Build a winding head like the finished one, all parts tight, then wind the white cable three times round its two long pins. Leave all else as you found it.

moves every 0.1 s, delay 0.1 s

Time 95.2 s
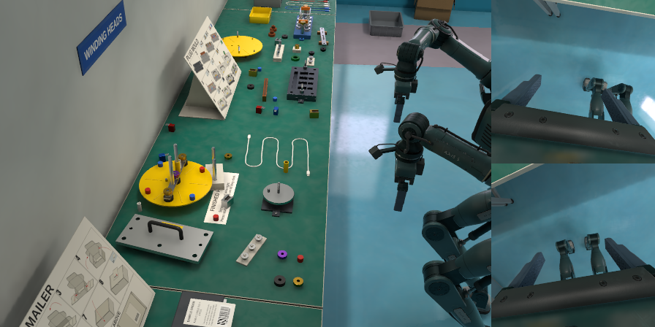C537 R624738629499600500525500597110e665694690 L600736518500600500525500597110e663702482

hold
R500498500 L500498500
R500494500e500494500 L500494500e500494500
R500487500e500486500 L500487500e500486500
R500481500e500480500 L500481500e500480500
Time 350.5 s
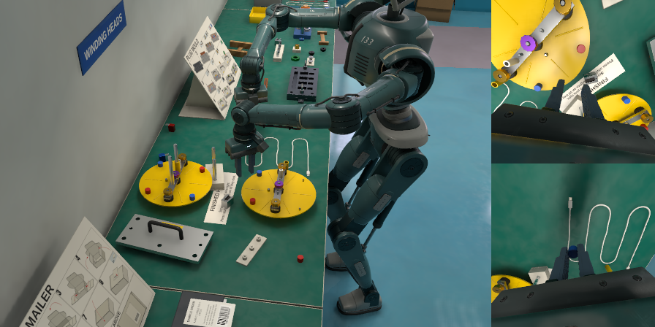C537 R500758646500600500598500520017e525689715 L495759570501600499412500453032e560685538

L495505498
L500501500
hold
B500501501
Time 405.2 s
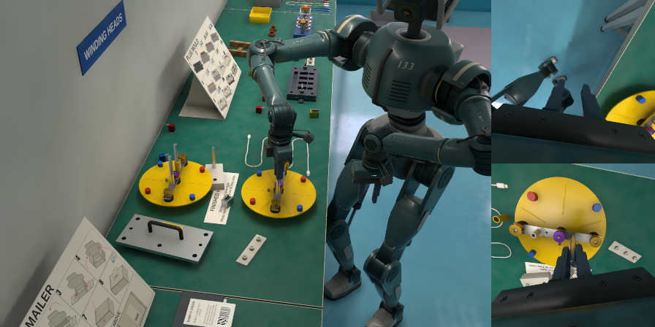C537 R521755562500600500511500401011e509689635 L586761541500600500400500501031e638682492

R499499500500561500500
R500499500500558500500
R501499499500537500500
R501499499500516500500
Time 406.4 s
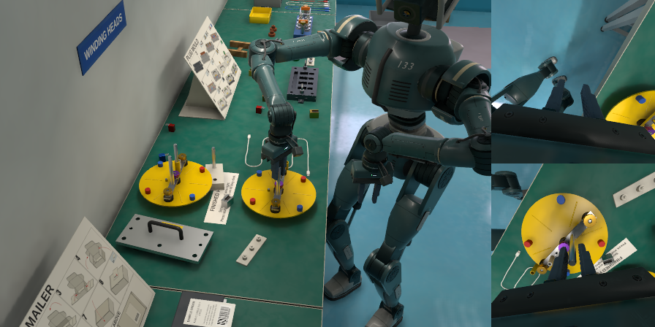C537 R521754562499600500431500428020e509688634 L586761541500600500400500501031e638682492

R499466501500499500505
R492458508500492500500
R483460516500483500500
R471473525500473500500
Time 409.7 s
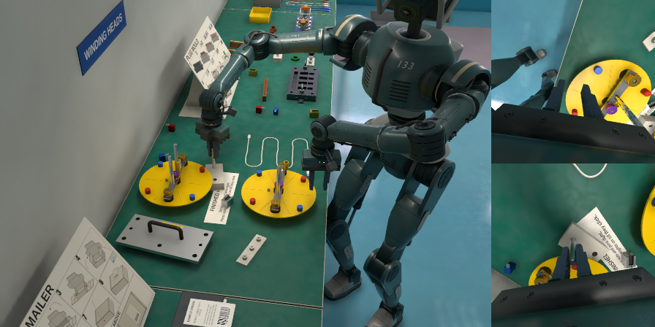C537 R469769607500600501581501441011e506696669 L547760556500600500400500501031e602684509

L480499507
hold
L500500500
R500497500
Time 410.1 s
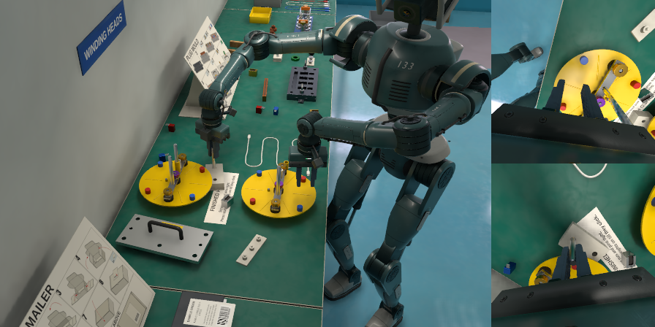C537 R469769607500600500581500441011e506696669 L542760558500600500400500501031e598684512

R500482500
R500464500500498500500
R502452502500491500500
R505451506500482500500
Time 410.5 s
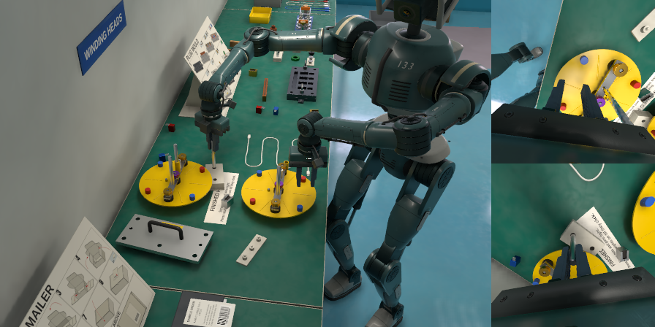C537 R469756607499600500584501445011e506691671 L542760558500600500400500501031e598684512

R509462510500469500500
R511476514500457500500
R513490516500451500500e505494520
R513495516500448500500e505494519
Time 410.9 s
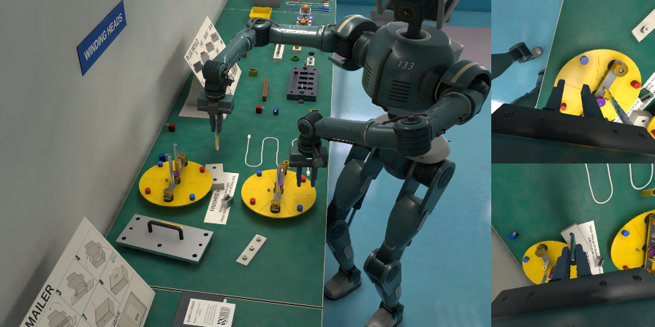C537 R473745613499600500600501498011e507686679 L542760558500600500400500501031e598684512

R513498515500449500500
R513499515500449500500
R513500516500449500500
R513500516500449500500
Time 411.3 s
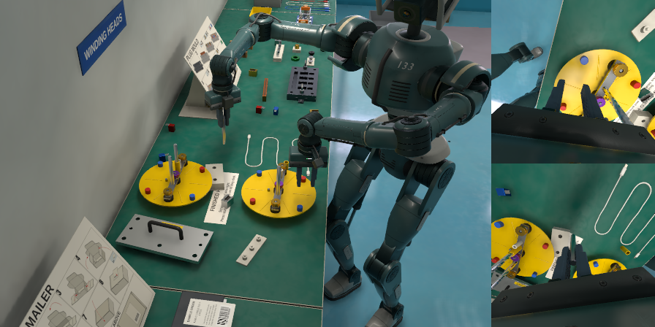C537 R478744619499600500576501565011e510686687 L542760558500600500400500501031e598684512

R513499516500449500500
R513499516500449500500
R514499516500449500500e508498516
R513499516500449500500e508496515
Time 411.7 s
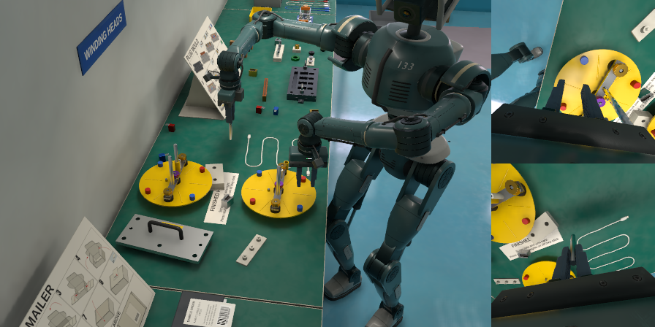C537 R484744626499600500512501599011e513686695 L542760558500600500400500501031e598684512

R512499514500453500500
R511499512500459500500
R507500508500474500500
hold
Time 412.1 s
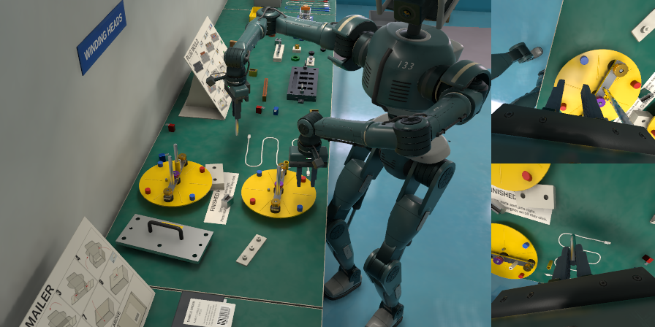C537 R488744631500600499457500590011e516686700 L542760558500600500400500501031e598684512

hold
hold
hold
B499500499
B493500490
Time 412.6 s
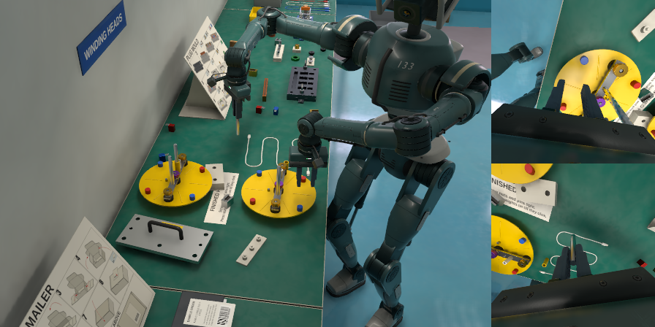C537 R488744631500600499455500590011e516686700 L542760558500600500400500501031e598684512

B482499473
R501499501500500500500 B470499454
B462499441
B459499437
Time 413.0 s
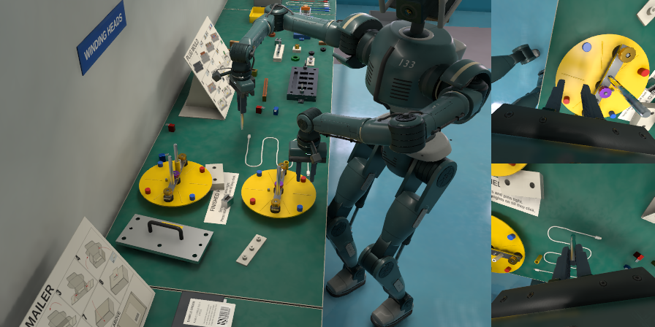C537 R494744644500600500462500592011e527686712 L543760568500600500400500508031e596684518

B461499440
R500499500 B469499452
B480499469
B492500487
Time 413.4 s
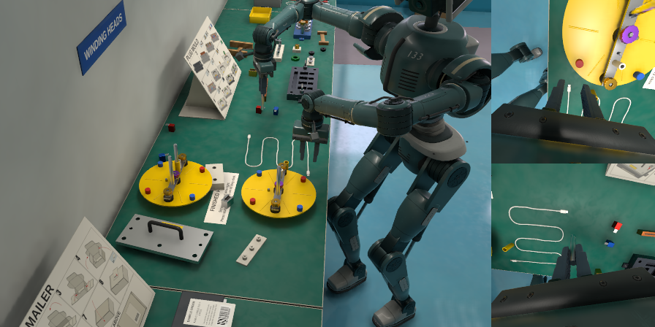C537 R515743678500600499479500598011e560686740 L549759595500600500403500526031e591684536

hold
hold
hold
hold
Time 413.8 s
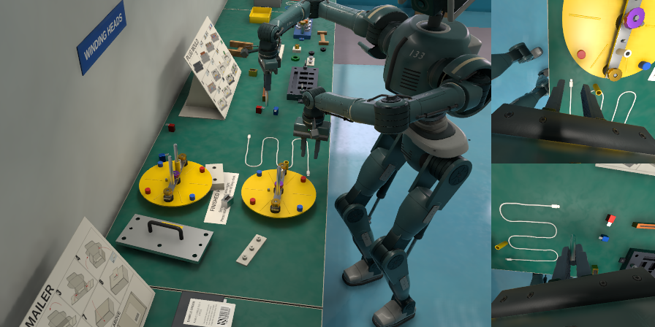C537 R516744679500600500480500598011e560686739 L549760595500600500404500527031e591684536

hold
hold
L490502508500498500500
L480504517500495500500
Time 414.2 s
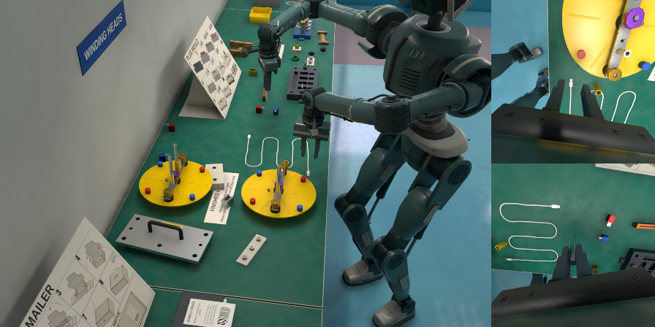C537 R516744680500600500480500598011e560686739 L549760596500600500404500527031e590684538

L472506525500493500500
L468508527500492500500
L469513526500492500500
L473518522500493500500
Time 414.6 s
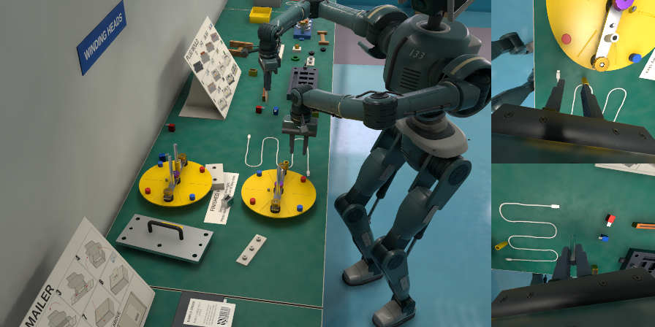C537 R516744680500600500480500598011e560686739 L539762605500600500402500518031e585688548

L484522514
L494523506500498501500
L499515500
hold
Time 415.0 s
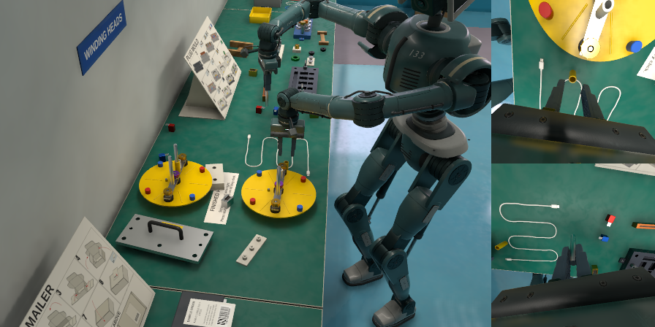C537 R516744680500600500480500598011e560686739 L531770611501600500401501512031e582694559

L499500500
hold
L500501500500498500500
L501507501500488500500
L502513502500479500500
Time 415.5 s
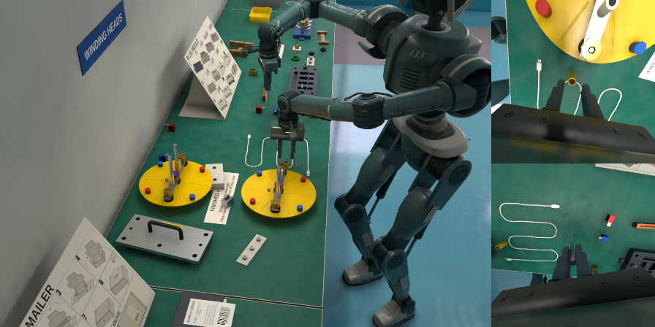C537 R516744680500600500480500598011e561686739 L531772611500600500400500508031e582696560

L502519502500481500500
L501520501500489500500
L501514500
L500505500500499500482
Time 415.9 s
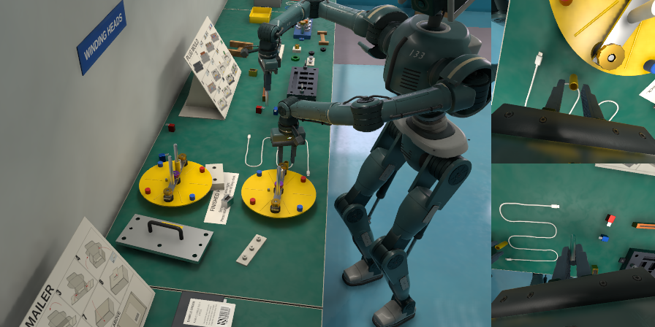C537 R516744680500600500480500598011e561686739 L532780612500600500401500486031e582700561

hold
hold
hold
L500497499
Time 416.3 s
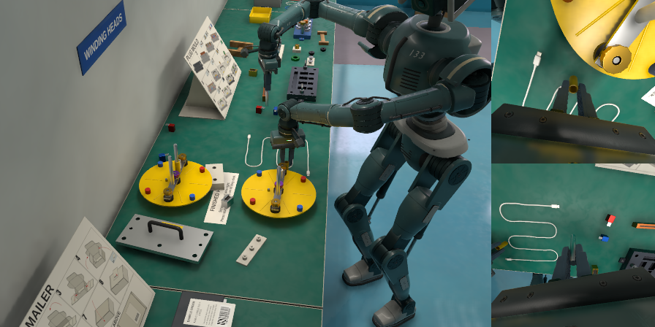C537 R516744680500600500480500598011e561686739 L532780612500600500401500485016e582700561

L500483499
R500498498 L500467498
R501489490500499500500 L500455494
R502481479500498500500 L501452486501499500500
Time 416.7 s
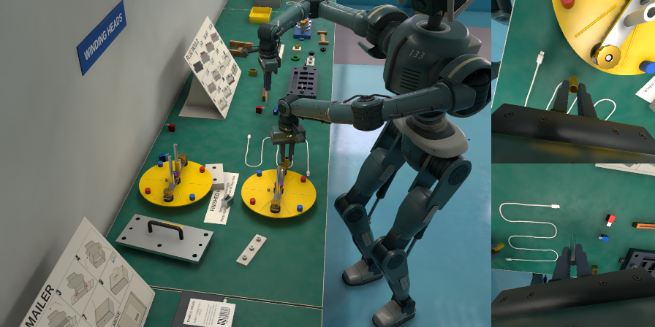C537 R516743679500600500480500598011e560686739 L532771611500600500401500486016e582693558

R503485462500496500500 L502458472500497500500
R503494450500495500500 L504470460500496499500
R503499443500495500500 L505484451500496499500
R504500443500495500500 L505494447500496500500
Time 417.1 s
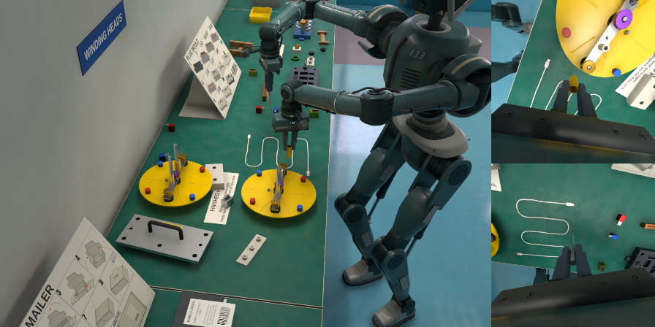C537 R517738663500600500474500597011e550684727 L533755598500600500402500482016e587685544

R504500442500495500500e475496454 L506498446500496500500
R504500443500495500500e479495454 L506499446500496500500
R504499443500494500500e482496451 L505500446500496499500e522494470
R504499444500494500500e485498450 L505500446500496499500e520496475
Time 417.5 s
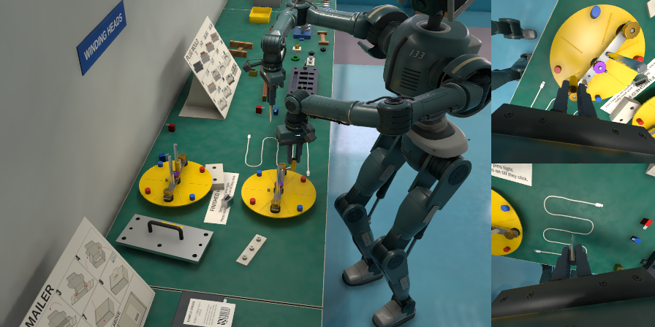C537 R518738638500600500467500594011e540683706 L535754575500600501403500476016e596683530

R503499444499495500500e489499449 L505499447499496500500
R504500443499495501500 L505500446499496500500
R504500443500495501500 L505500447499496500500
R504500442500494500500 L506500445500496500500
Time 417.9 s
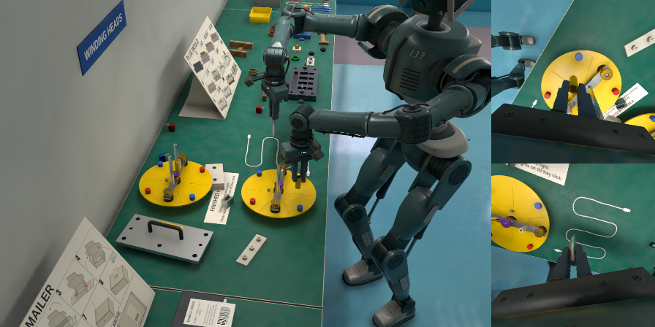C537 R520738614500600500460500592011e537683684 L537754553500600500405500470016e604683520

R503500443500494500500 L506499446500496500500
R503500443499495501500 L505499445500496500500
R503503443499495501500 L505499446499496500500
R503507448499495500500 L505500448499496500500
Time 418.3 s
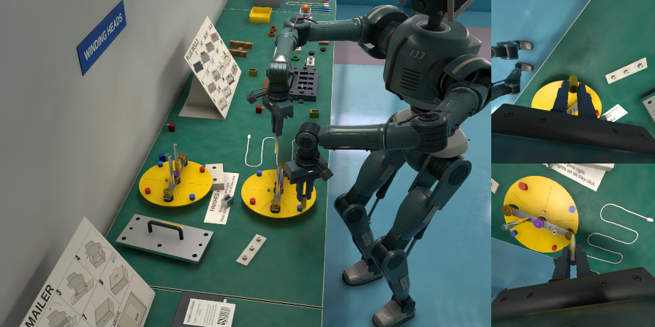C537 R521738593500600500454500589011e539683665 L539754533500600501406500465016e611684515

R502516463500496500500 L505500454500496500500
R501523480 L504500461500497500500
R499518494 L502499478
R499507499 L500499492
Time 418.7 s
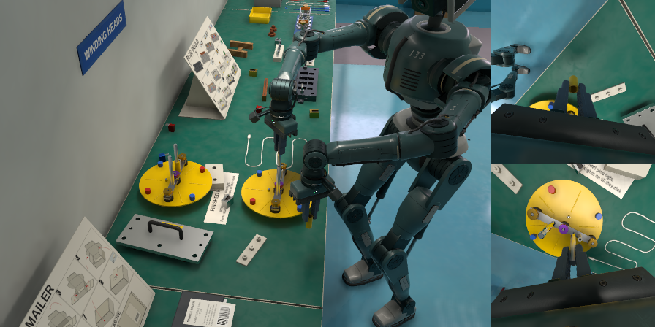C537 R522746577500600501449500586011e546688647 L541754512500600500408500460016e615686512

hold
hold
R504506504500500501500
R508511507
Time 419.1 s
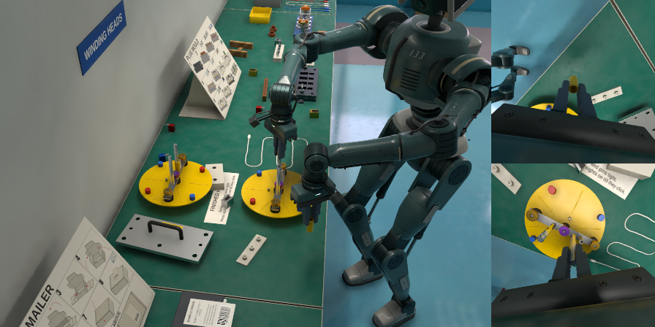C537 R522746577500600500449500586011e545688648 L541754511500600500408500460016e615686512

R506512506
R501508502
R499506500
R499506500
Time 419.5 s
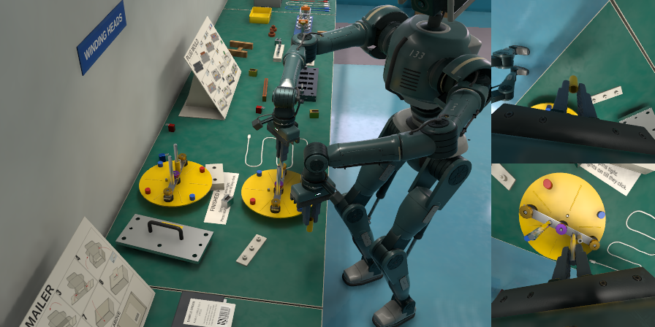C537 R524751578499600500449500586011e544690650 L541754511500600500408500460016e615686512

R499506500
R500505500
hold
hold
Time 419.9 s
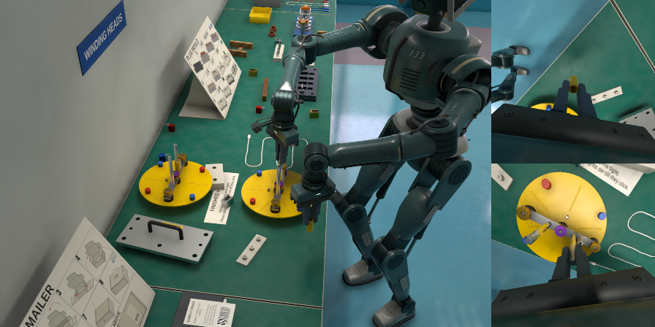C537 R523753578499600500449500586011e544691650 L541754511500600500408500460016e615686512

hold
R500501500
R500502500500504501500
R500502499500524501500
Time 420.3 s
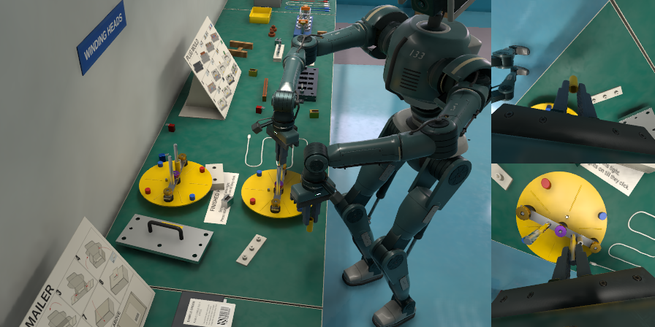C537 R523754578499600500451499587011e544691650 L540754511500600500408500460016e615686512

R500501500500546500500
R500501500500557500500
R500501500500559500500
R500501500500560500500
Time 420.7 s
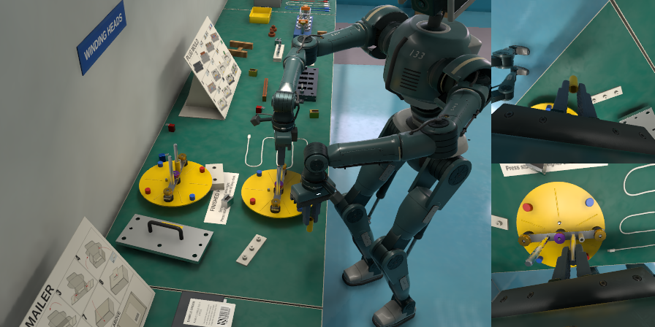C537 R523754578499600500511500599011e544691650 L541754511500600500408500460016e615686512

R500501500500561500500
R500501499500560501500
R500501499500560500500
R499501499500560500500
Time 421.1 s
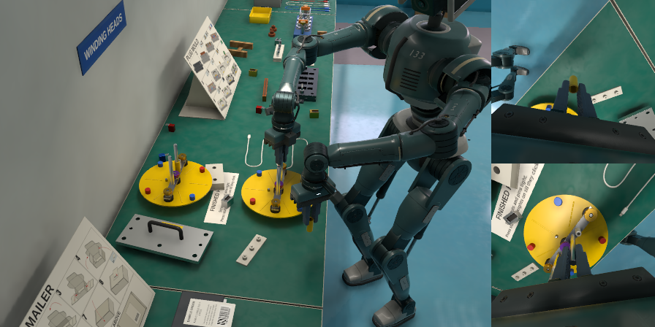C537 R523754579499600501588500547011e545691649 L541754512500600500408500460016e615686512

R499501499500560500500
R499501499500561500500
R499500499500561501500
R499500500500560500500
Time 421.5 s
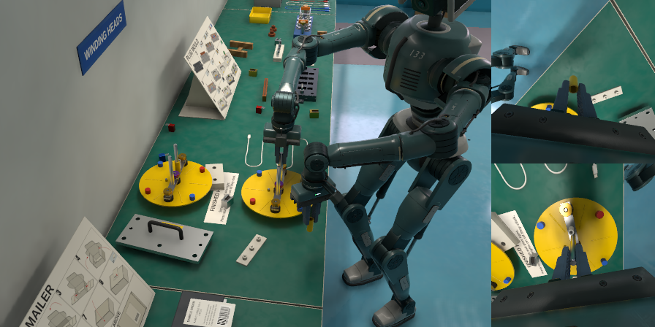C537 R523754579500600501596501473011e545691649 L541754512500600500408500460016e615686512

R499500500500560500500
R499500500500561500500
R499500500500559500500
R499500500500560500500 L500500500
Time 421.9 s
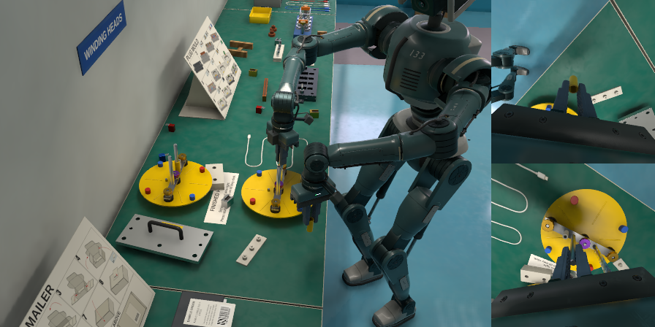C537 R523754578500600500533500406011e545691650 L541754511500600500408500460016e615686512

R499500500500561500500
R499500500500560500500
R499500500500560500500
R499500500500560500500
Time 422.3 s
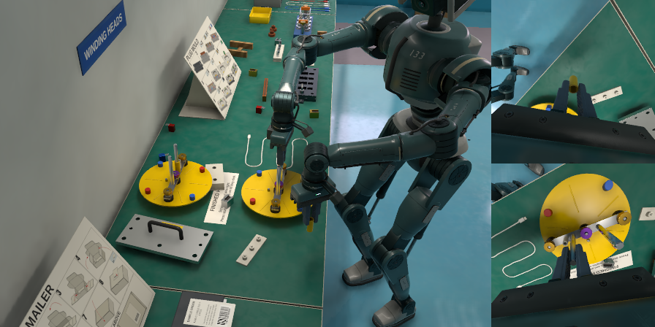C537 R523754578500600500449500414011e544691650 L541754511500600500408500460016e615686512

R499500500500560500500
R499500501500561500500
R499500501500557500510
R499500501500537500509
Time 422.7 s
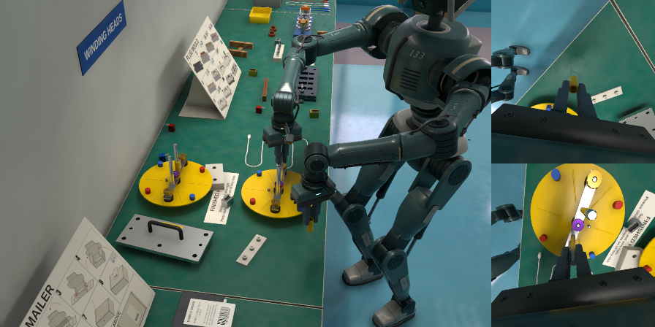C537 R523754578500600500404500472011e544691650 L541754511500600500408500460016e615686512

hold
hold
R501500499
R501500499500500500500
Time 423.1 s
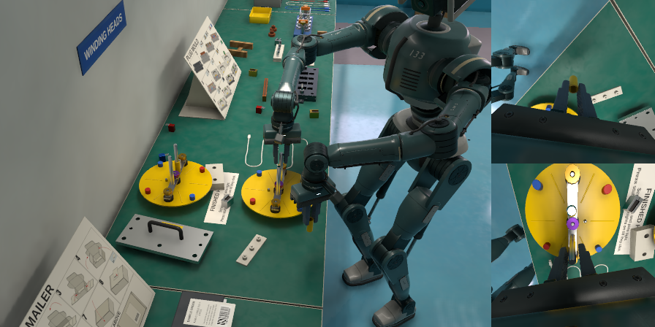C537 R523754579499600500400499493020e544691650 L541754511500600500408500460016e615686512

hold
hold
R500500500500477500500
R500500500500454500500
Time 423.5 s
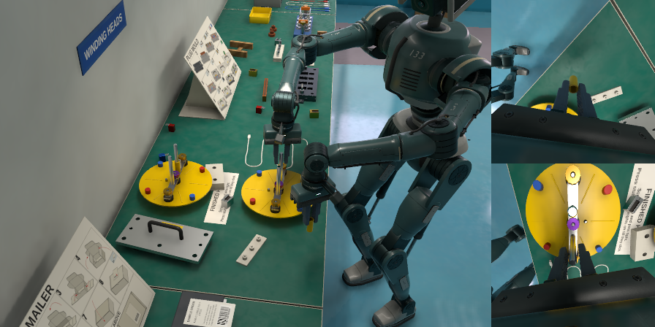C537 R523754578499600500400499491020e544691650 L541754511500600500408500460016e615686512

R500501500500444500500
R500501500500443500500
R500500500500442501500
R500500500500443501500
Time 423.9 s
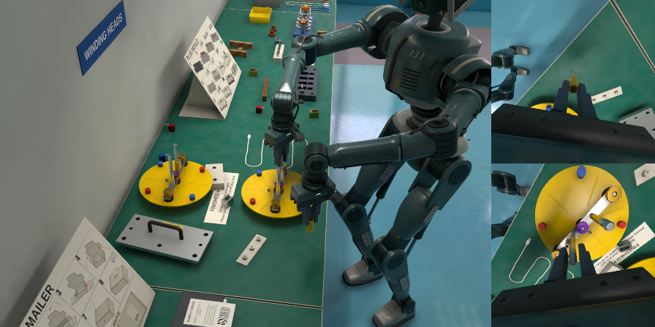C537 R523754578500600500445500416020e544692650 L541754511500600500408500460016e615686512

R499500500500442500500
R499500500500442500500
R500500500500443500500
R500500500500442500500
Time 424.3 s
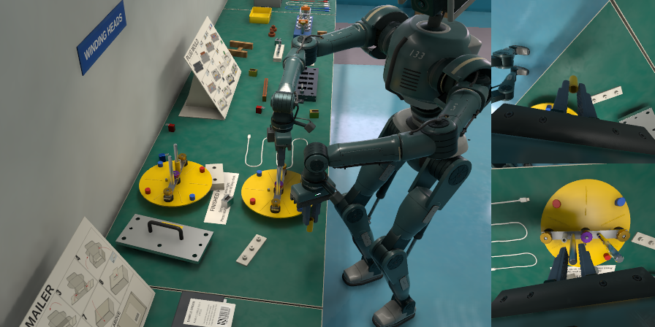C537 R523754578500600500524500403020e544692650 L541754511500600500408500460016e615686512

R500500500500442500500
R500500499500443500500
R500500500500443501500
R500500500500443501500
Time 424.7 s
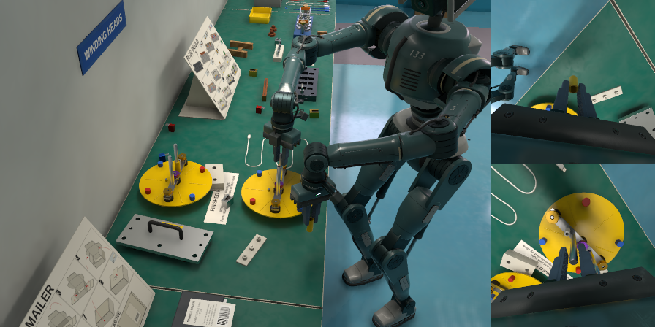C537 R523754578499600500588501452020e545692649 L541754511500600500408500460016e615686512

R500500500500442500500
R500500500500443500500
R501500500500443500500
R500500500500442500500
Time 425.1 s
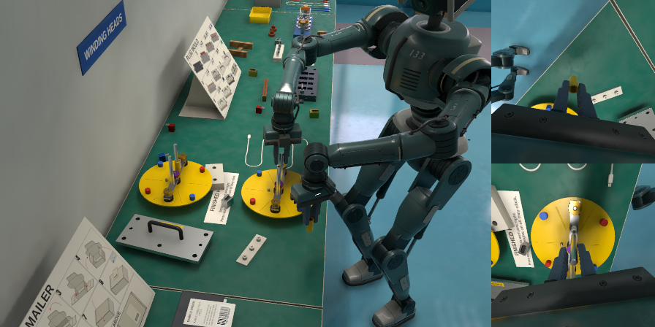C537 R523754578499600500595501532020e544692650 L541754511500600500408500460016e615686512

R500500500500442500500
R500501500500443500500
R500501500500443500500
R500500500501442500500
